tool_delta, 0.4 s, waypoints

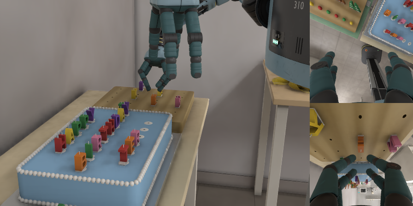R -2 351 1248, -12 80 -58, 98 0 -21, 22, tips 19 -19 131, 19 19 131, -19 19 131, -19 -19 131. L 29 129 610, 0 100 0, -20 0 98, 112, tips 19 66 131, 19 -66 131, -19 -66 131, -19 66 131. Base. Camera 1314, 0 31 95, 100 -1 0

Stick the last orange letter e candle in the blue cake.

R515498519500501500499i500500500m500500500r500500500 L500500500500500500500 B500500500
